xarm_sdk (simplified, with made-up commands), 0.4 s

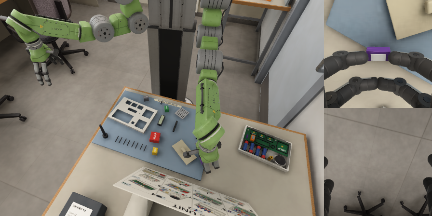R 336 -522 946, 0 0 -100, 99 11 0, 126, tips 18 -74 147, 18 74 147, -18 74 147, -18 -74 147. L 597 261 831, -7 16 -99, -91 -40 0, 22, tips 19 19 131, 18 -19 131, -18 -6 130, -18 6 129. Base. Camera 922 140 1579, -59 -12 -80, -19 98 0
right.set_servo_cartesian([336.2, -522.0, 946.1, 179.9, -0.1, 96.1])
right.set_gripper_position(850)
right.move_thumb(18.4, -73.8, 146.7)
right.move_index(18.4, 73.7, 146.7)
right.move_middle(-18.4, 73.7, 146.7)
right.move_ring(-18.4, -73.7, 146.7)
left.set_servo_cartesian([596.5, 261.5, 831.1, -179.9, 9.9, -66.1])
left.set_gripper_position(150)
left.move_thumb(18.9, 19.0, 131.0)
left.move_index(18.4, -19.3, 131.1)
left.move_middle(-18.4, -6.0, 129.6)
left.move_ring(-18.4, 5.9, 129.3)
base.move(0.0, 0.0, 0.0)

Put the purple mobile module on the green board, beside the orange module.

right.set_servo_cartesian([335.3, -521.8, 946.5, 179.9, 0.0, 96.1])
right.move_middle(-18.4, 73.6, 146.7)
left.set_servo_cartesian([537.0, 339.3, 861.9, -180.0, 10.0, -82.8])
left.set_gripper_position(50)
left.move_thumb(18.8, 12.9, 127.8)
left.move_index(18.4, -9.5, 126.8)
left.move_middle(-18.4, -0.1, 126.5)
left.move_ring(-18.4, 0.1, 126.3)
base.move(0.0, -0.1, 0.0)
